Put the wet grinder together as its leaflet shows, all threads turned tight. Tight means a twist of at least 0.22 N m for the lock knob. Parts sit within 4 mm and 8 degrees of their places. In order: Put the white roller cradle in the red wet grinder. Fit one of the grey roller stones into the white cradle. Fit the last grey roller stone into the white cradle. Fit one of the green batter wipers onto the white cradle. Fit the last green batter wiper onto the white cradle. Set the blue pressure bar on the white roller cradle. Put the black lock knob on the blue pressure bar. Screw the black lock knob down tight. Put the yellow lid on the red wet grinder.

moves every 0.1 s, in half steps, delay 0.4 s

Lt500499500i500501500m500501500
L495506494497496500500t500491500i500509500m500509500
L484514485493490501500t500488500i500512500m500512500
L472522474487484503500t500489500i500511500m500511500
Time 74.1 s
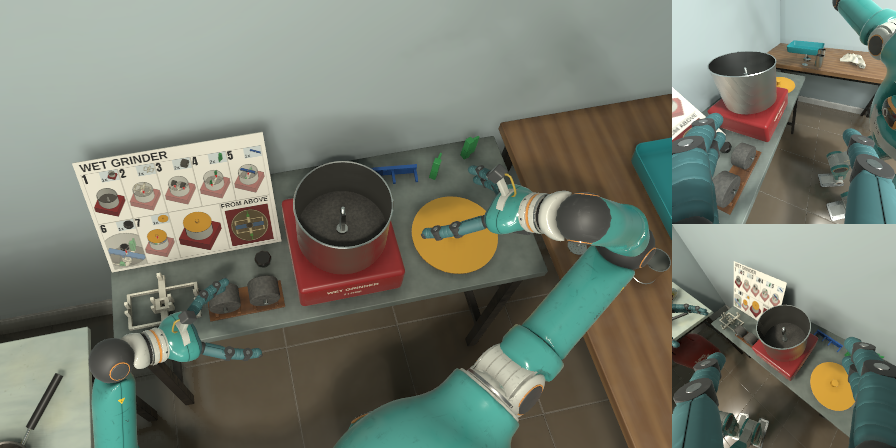C563 R554727374439565546562502579127t500425646i512574647m488574647e633748365 L458777340578543545549504413126t500575645i512426647m488426647e411809264

L467528468481480503500t500492500i500511500m500511500
L464530465480476504500t500493500i500511500m500511500
L463532466478474506500t500494500i500511500m500511500
L463532466480474504500t500494500i500511500m500511500
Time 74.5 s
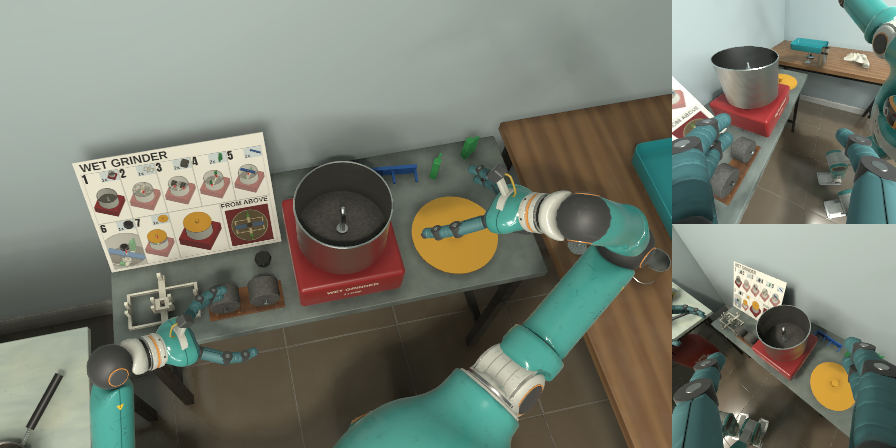C563 R554727374439565546562502579127t500425646i512574647m488574647e633748365 L455779338575545548553501415112t500565646i512436647m488436647e410809262

L465532466479476503500t500494500i500511500m500511500
L468528469481478503500t500493500i500504500m500504500
L475520477487484503500t500492500i500504500m500504500
L484514485491492502500t500491500i500503500m500503500
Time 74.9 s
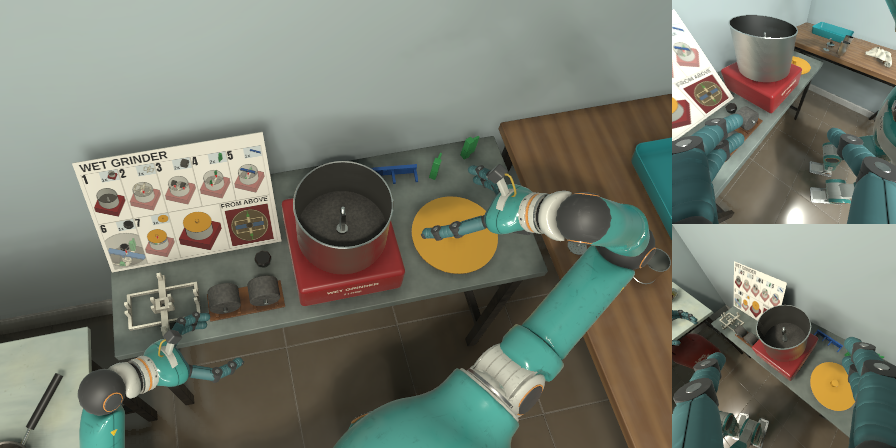C563 R554727374439565546562502579127t500425646i512574647m488574647e633748365 L448785331566554552566492425093t500557646i512447647m488447647e407808249

Lt500499500i500504500m500504500
Lt500487499i500514499m500514499
L500500500500500500500t500498500i500501500m500501500
Lt500498500
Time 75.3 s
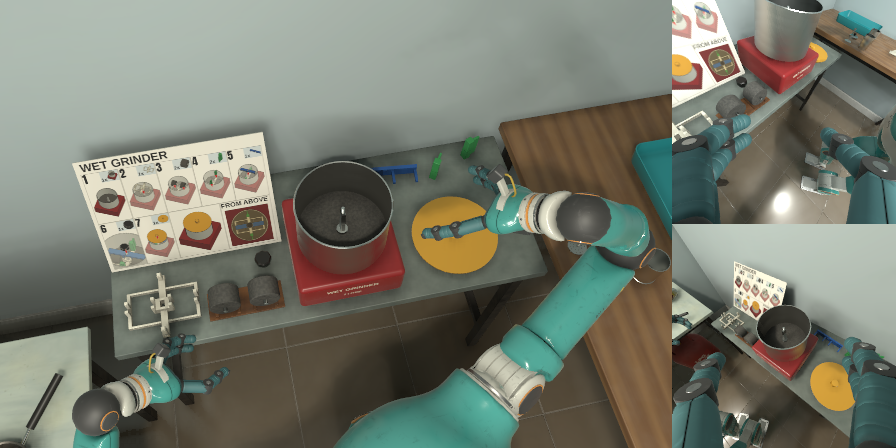C563 R554727373439565546562502579127t500425646i512574647m488574647e633748365 L441791325556562555577484439075t500548646i512456647m488456647e406807239

Lt500502500 B502500496
B508498484
L500500503 B516496468
B524495453
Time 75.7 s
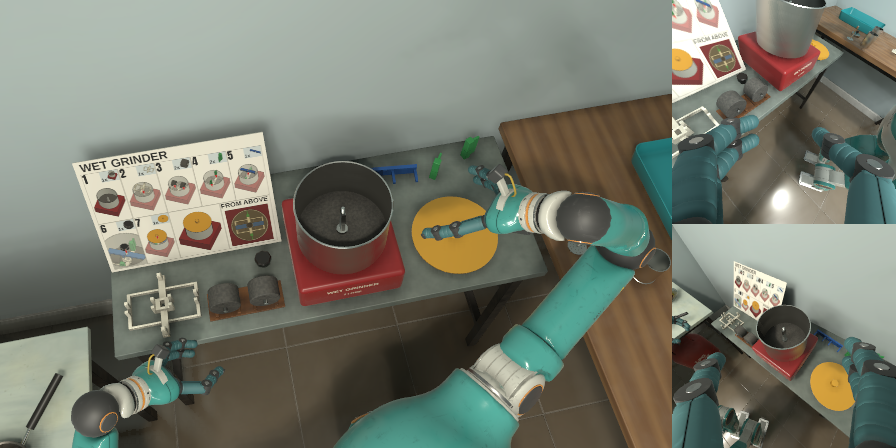C563 R554727374439565546562502579127t500425646i512574647m488574647e633748365 L441792324556563554578484439058t500540646i512465647m488465647e406806238

B529494441
B533492433
B535491430
B535491430
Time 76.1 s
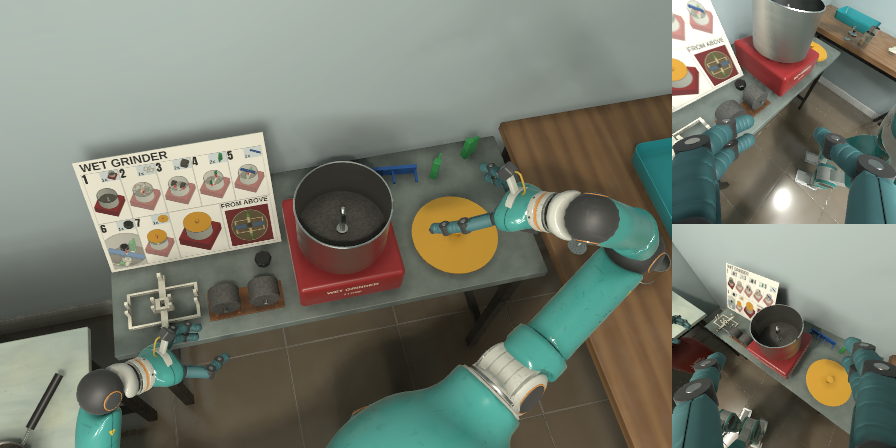C563 R559727376443565550567502574127t500425646i512574647m488574647e637748363 L443791335559563551574484434065t500542646i512459647m488459647e404806247

B532492434
B528493442
B522495453
B516497468
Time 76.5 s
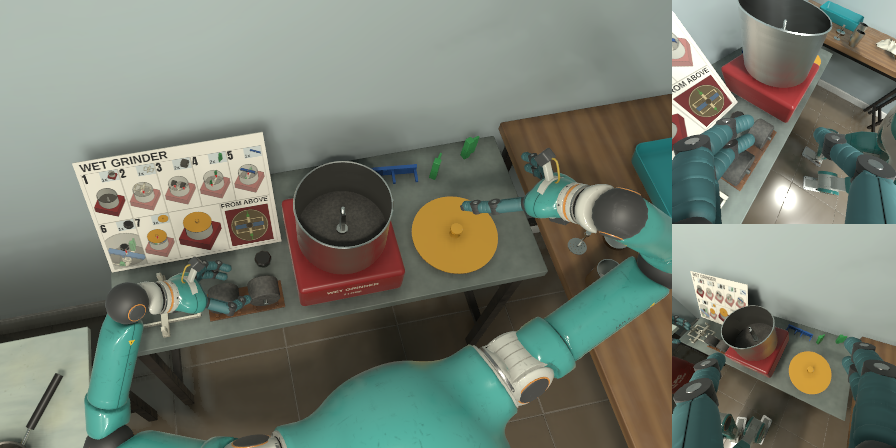C563 R577727384454565560580502560127t500425646i512574647m488574647e649748356 L455791367568563538559484421065t500542646i512459647m488459647e399806287

B508498484
hold
hold
hold
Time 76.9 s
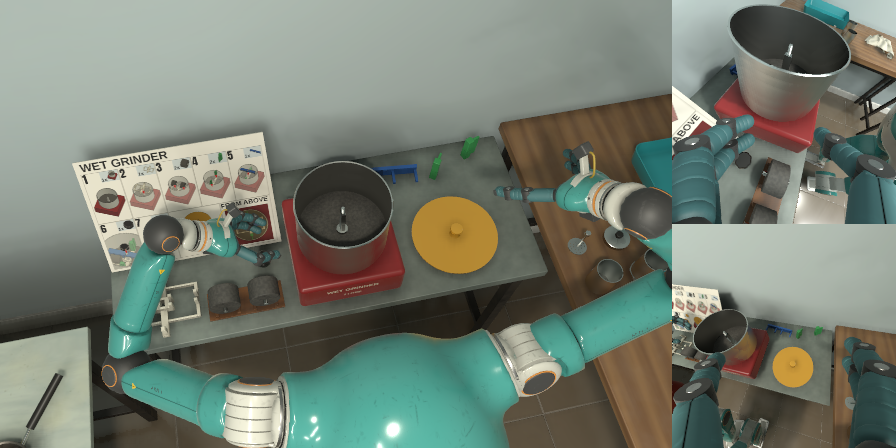C563 R592727388464565567589502546127t500425646i512574647m488574647e660748347 L469792390573563526545483412065t500542646i512459647m488459647e401806323

hold
hold
hold
hold
